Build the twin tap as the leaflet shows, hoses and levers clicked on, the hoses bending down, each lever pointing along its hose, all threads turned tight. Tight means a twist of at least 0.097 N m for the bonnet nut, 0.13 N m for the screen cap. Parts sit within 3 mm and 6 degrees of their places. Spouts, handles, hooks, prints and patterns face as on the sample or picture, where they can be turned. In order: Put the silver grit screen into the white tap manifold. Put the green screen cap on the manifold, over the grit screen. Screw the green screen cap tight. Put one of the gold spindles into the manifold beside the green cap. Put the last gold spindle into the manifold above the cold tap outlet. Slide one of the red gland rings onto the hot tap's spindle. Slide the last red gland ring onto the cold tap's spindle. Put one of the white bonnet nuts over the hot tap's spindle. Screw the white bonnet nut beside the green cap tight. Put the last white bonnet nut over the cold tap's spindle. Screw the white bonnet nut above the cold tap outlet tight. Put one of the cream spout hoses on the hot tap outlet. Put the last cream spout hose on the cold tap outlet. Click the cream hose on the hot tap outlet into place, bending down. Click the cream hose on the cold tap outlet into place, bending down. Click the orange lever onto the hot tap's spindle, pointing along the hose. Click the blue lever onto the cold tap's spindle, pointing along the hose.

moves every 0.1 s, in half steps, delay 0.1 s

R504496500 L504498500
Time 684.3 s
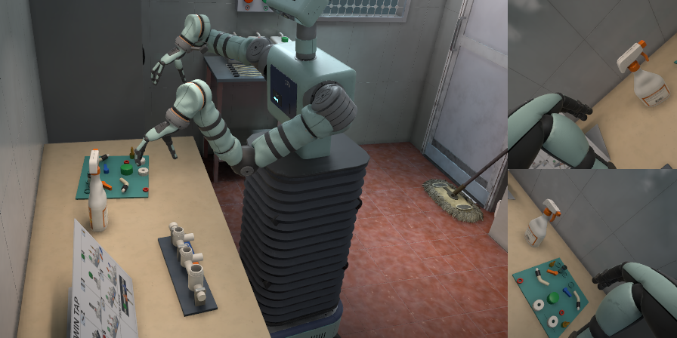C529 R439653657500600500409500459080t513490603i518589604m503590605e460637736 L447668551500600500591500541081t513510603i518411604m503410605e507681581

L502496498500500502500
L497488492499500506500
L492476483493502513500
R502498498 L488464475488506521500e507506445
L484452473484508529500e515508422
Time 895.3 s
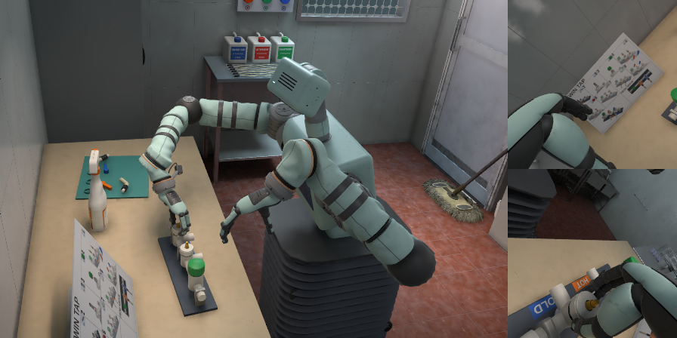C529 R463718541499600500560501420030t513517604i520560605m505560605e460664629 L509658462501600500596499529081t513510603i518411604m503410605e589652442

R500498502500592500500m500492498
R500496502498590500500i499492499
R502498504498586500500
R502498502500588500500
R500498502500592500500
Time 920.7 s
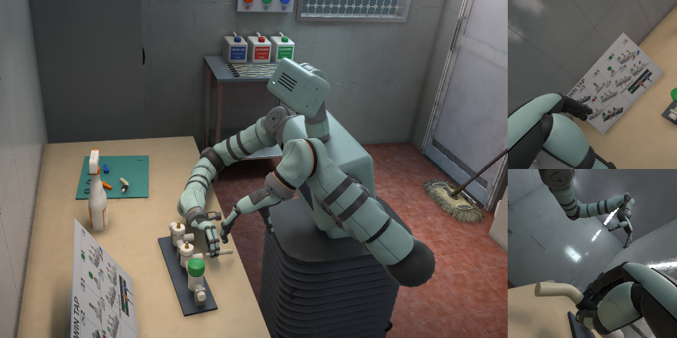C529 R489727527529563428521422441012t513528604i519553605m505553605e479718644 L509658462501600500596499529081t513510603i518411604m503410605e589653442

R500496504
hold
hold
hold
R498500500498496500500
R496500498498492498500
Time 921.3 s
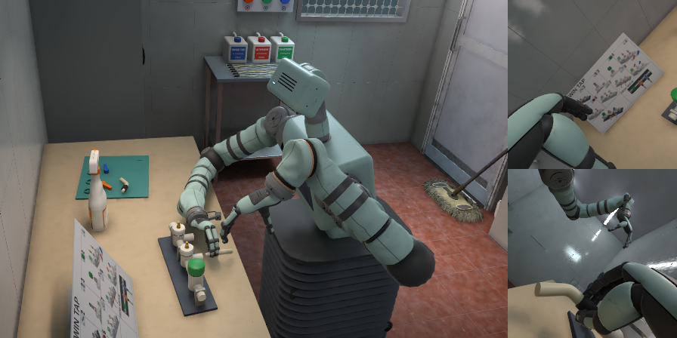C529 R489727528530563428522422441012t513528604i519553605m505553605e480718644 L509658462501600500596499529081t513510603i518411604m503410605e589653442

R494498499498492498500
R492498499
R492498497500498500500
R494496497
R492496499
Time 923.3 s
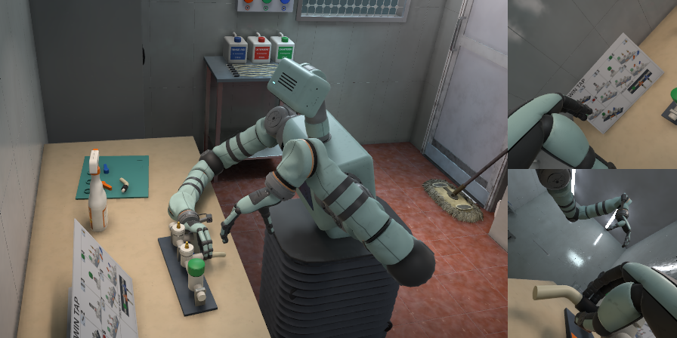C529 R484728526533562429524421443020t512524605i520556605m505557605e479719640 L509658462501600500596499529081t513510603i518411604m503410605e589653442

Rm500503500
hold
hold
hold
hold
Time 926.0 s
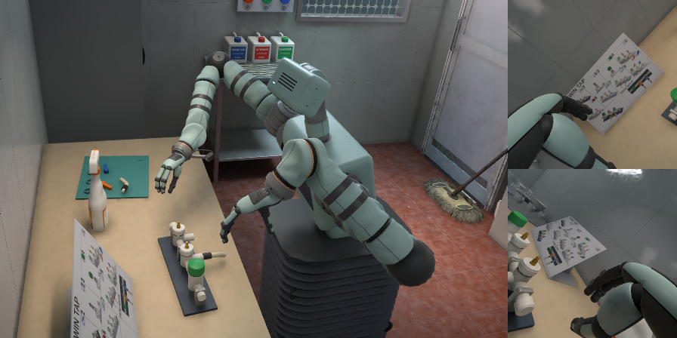C529 R447706573482589458451454426032t513517605i520562605m505562605e481638669 L509658462501600500596499529081t513510603i518411604m503410605e589653442

R430512572519554482500e505474490
R430512572516554481500e499482486
R428512572516554479500e492490483
R428510572512552477500e489498483
R430510570508550477500e485506485
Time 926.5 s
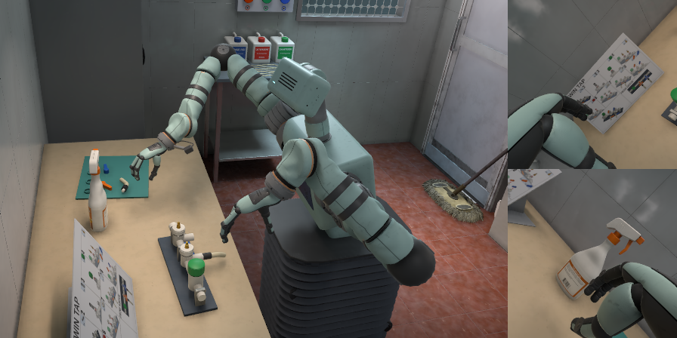C529 R427709594483597482413477457032t513517605i520562605m505562605e483632668 L509658462501600500596499529081t513510603i518411604m503410605e589653442

R435514566506548479500e479516484
R445522557504542482500e475524484
R456526544503532484500e475528486
R465528533501526488500e477528488
R478526522499518494500e479530492
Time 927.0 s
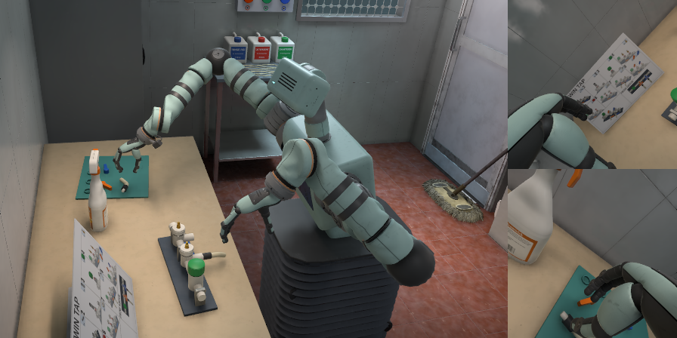C529 R411715611497599490400497496032t513517605i520562605m505562605e479636666 L509658462501600500596499529081t513510603i518411604m503410605e589653442

R489524513500508498500e486528499
R497518506e488520495
R500512502500502500500e489514493
R500504500e493504493
R502500500e496502494
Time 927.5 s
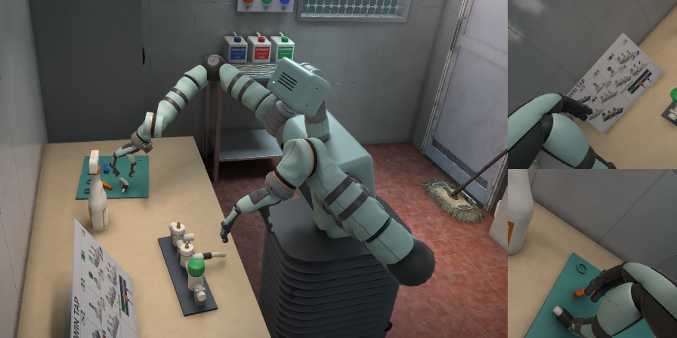C529 R407721614500600490400500505032t513517605i520562605m505562605e476642666 L509658462501600500596499529081t513510603i518411604m503410605e589653442

hold
R502498502
hold
R502504500
R502510500
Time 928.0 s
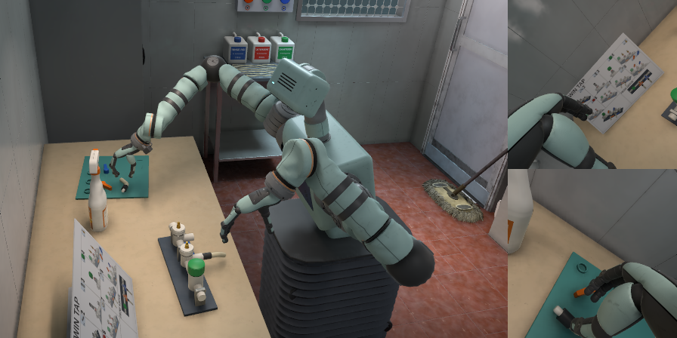C529 R407722614500600490400500505032t513517605i520562605m505562605e476642665 L509658462501600500596499529081t513510603i518411604m503410605e589653442

R502522500
R502534500
R502540502
R502540502
R504528500
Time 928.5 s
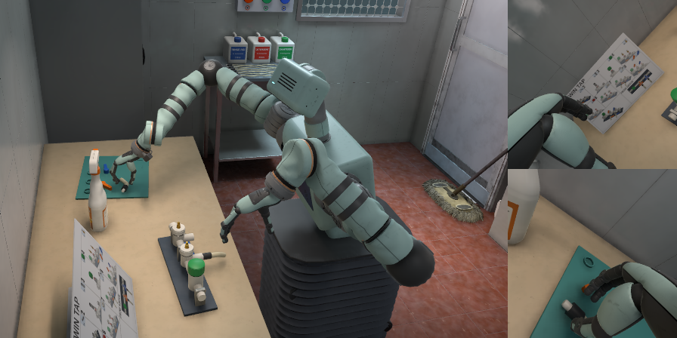C529 R407730614500600490400500505032t513517605i520562605m505562605e474646664 L509658462501600500596499529081t513510603i518411604m503410605e589653442

R502514500
R502506502
hold
hold
Rt500502500i500499500m500498500
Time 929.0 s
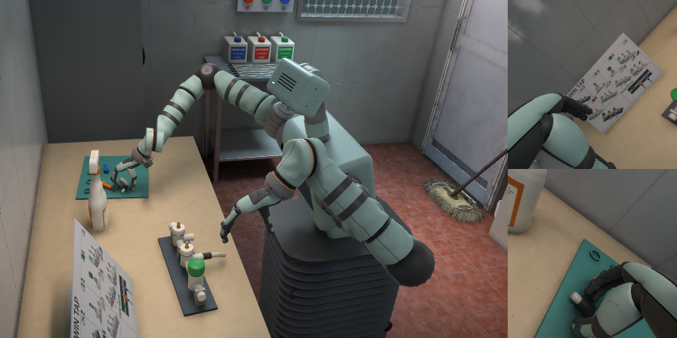C529 R408735614500600490400500505032t513517605i520562605m505562605e472649663 L509658462501600500596499529081t513510603i518411604m503410605e589653442

Rt500506500i500496500m500495500
hold
Rt500505500i500496500m500495500
Rt500505500i500496500m500495500
Ri500496500m500495500
Rt500505500i500496500m500495500
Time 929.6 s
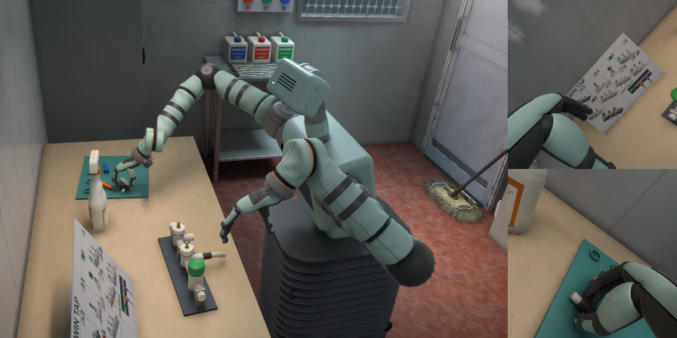C529 R407735614500600490400500505019t513524605i520557605m505555605e472649663 L509658462501600500596499529081t513510603i518411604m503410605e589653442

Rt499500500i500495500m500499500
Ri500495500m500501500
Rt500507498i500499499m500496498
Rt502516495i499497498m500493497
Rt503521493i499494498m499491497
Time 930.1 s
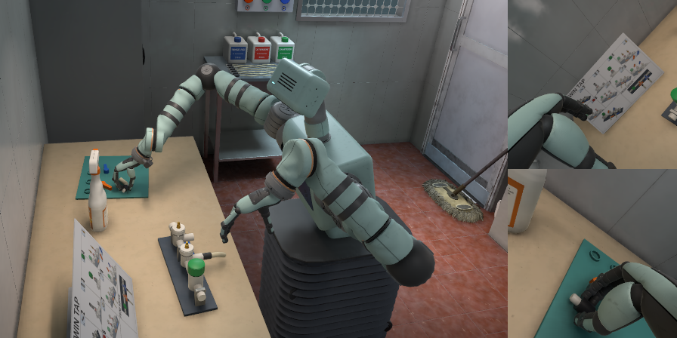C529 R407735614500600490400500505015t512524605i520552605m505553605e472649663 L509658462501600500596499529081t513510603i518411604m503410605e589653442

Ri499493498m499491497
Rt502517494m499491496
Ri499491497
hold
hold
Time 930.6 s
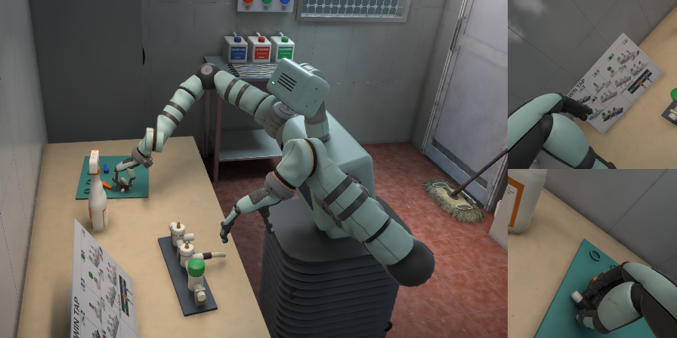C529 R407735614500600490400500505012t513527604i520553605m505552605e472649663 L509658462501600500596499529081t513510603i518411604m503410605e589653442

R502490500
R502482500
R502466502
R502450502
R508434497502502498500e513480509
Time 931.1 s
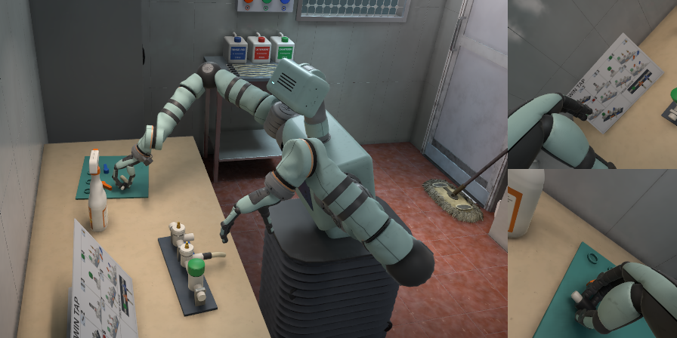C529 R407731614500600490400500505012t513527604i520553605m505552605e474647664 L509658462501600500596499529081t513510603i518411604m503410605e589653442

R513428491501504494500
R526436480499510490500
R539450469499516484500
R551464460498520478500
R560474451496524474500
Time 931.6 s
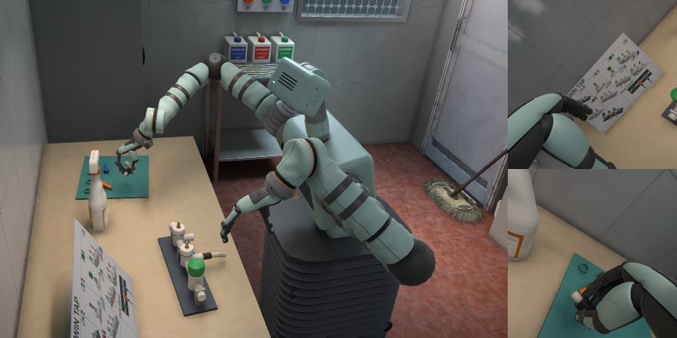C529 R413715610506599490401508513012t513527604i520553605m505552605e477640665 L509658462501600500596499529081t513510603i518411604m503410605e589653442

R564478450494526472500
R566480450494526472500
R564482450492526473500
R566482448490526473500e495474462
R566486448490526473500
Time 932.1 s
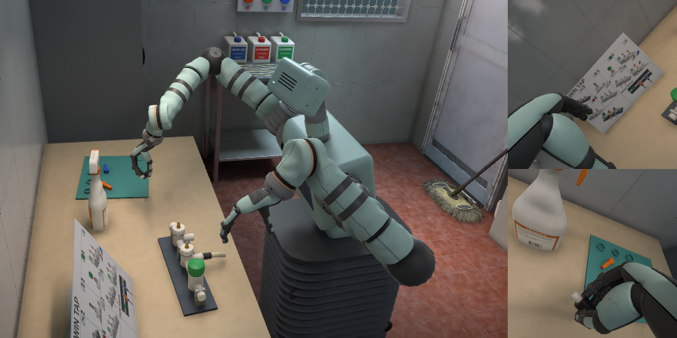C529 R431709596527594481412532534012t513527604i520553605m505552605e476633657 L509658462501600500596499529081t513510603i518411604m503410605e589653442

R566490450488526473500
R568494450486526473500
R566498452486526475500
R566502452484526477500
R568502450482526477500t500517494
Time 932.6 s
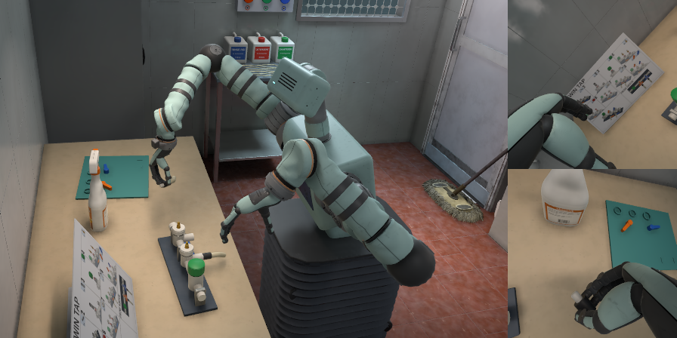C529 R449707581542583462432556548012t513527604i520553605m505552605e475628650 L509658462501600500596499529081t513510603i518411604m503410605e589653442

R568502450480526478500
R568502452480526478500
R568502452478526480500
R568502452476526482500e496498482
R570502452476526482500e498492478
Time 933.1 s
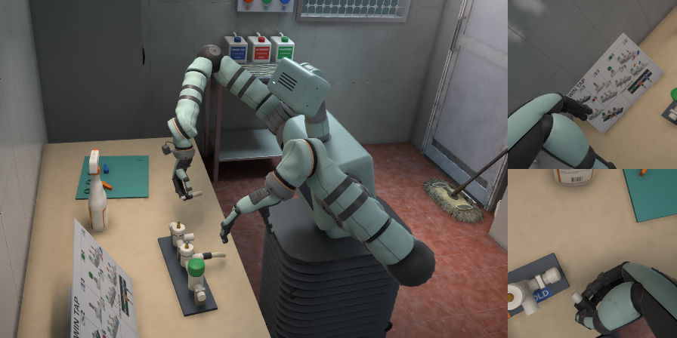C529 R468708567544565438458576549012t513527604i520553605m505552605e474628647 L509658462501600500596499529081t513510603i518411604m503410605e589653442

R568504452477526484500
R559510457479522486500
R547516462481518488500e491498461
R526528472485512493500e490500455
R506538481492508497500e486510455
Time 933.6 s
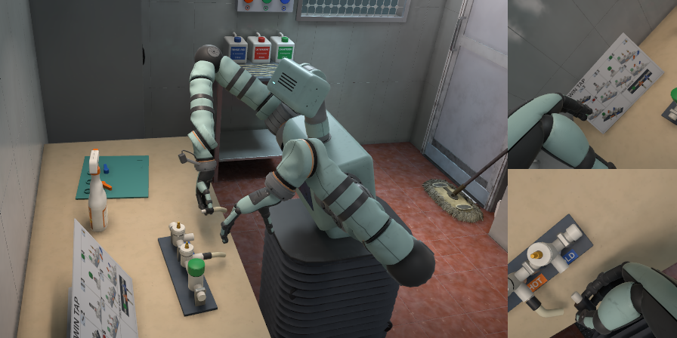C529 R484710553537545419479589540012t513527604i520553605m505552605e473625639 L509658462501600500596499529081t513510603i518411604m503410605e589653442

R493548489496504498500
R485550493
R484546497
R486538497
R490526499
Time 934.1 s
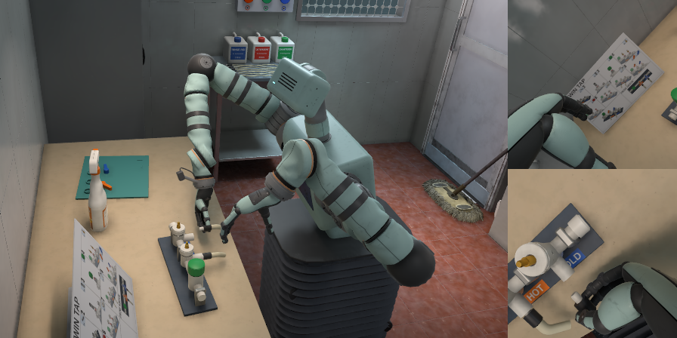C529 R482722549535541416482591537012t513527604i520553605m505552605e469631629 L509658462501600500596499529081t513510603i518411604m503410605e589653442

R496516500
hold
R502500502
hold
hold
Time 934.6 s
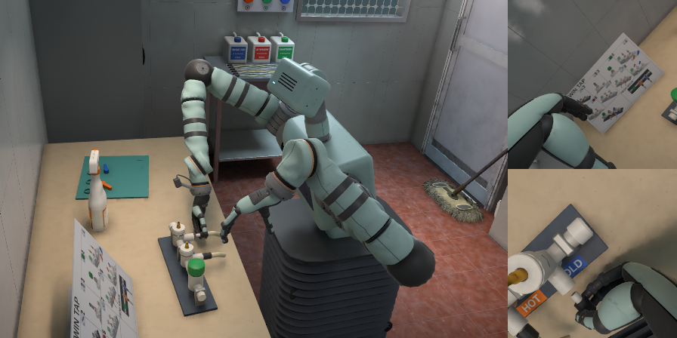C529 R480727549534541416482591537012t513527604i520553605m505552605e467633627 L509658462501600500596499529081t513510603i518411604m503410605e589653442

hold
R506500497496506504500e525458436
R504502498495510510500
R496496500499508510500
R492494499501504506500e510492481
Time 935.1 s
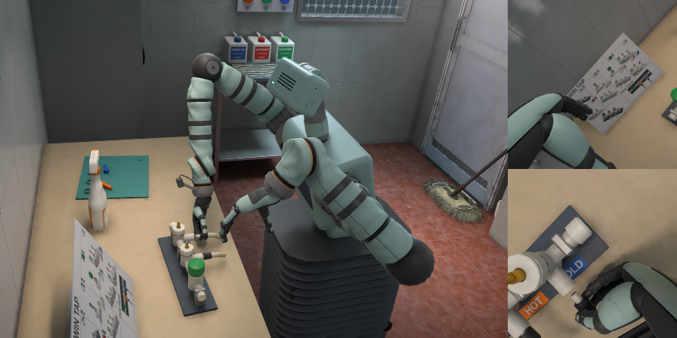C529 R480728548529541413479591536012t513527604i520553605m505552605e475623611 L509658462501600500596499529081t513510603i518411604m503410605e589653442

R490498501
R490498503
R492498501
R494496497t502517494i498491497
R496496496
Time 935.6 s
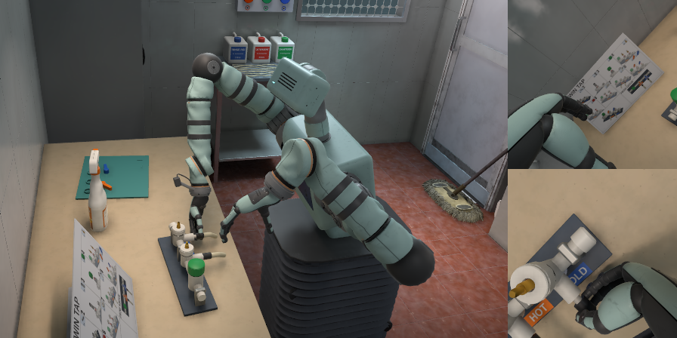C529 R477727548527541413479591536012t512527604i520553605m505552605e475623611 L509658462501600500596499529081t513510603i518411604m503410605e589652442

R496498500
hold
hold
hold
hold
hold
